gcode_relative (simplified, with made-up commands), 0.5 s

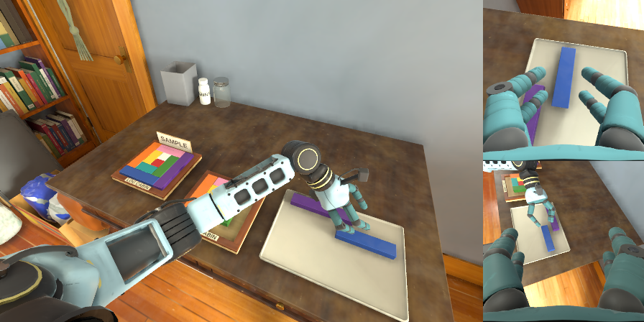R 535 -285 344, 32 73 -61, 94 -30 14, 112, tips 19 -66 131, 19 66 131, -19 66 131, -19 -66 131. L 545 -72 99, 10 -72 -68, -99 -16 2, 44, tips 19 30 131, 19 -30 131, -19 -30 131, -19 30 131. Base. Camera 129 35 581, 66 33 -67, 44 -90 0

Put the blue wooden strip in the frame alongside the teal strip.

T1 G91 G1 X-0.1 Y-0.1 Z0.0
T2 G91 G1 X1.8 Y-21.5 Z-18.1 A0.4 B-0.6 C-3.1 S43.8
